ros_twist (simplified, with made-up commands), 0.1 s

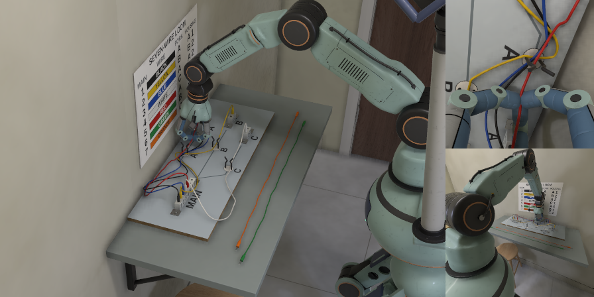R 612 -56 42, 10 0 -100, 96 -26 9, 0, tips 0 -6 134, 6 5 135, -6 4 135. Base. Camera -15 1445 1254, 26 -75 -61, -94 -35 2

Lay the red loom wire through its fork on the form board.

twist: {linear: {x: 0.000, y: 0.000, z: 0.000}, angular: {x: 0.00, y: 0.00, z: 0.00}}
gripper: {position: 0.000}
thumb: {thumb_x: 0.000, thumb_y: 0.033, thumb_z: -0.004}
index: {index_x: -0.038, index_y: -0.027, index_z: -0.015}
middle: {middle_x: 0.035, middle_y: -0.019, middle_z: -0.015}
cmd_vel: {linear: {x: 0.000, y: 0.000}, angular: {z: 0.00}}
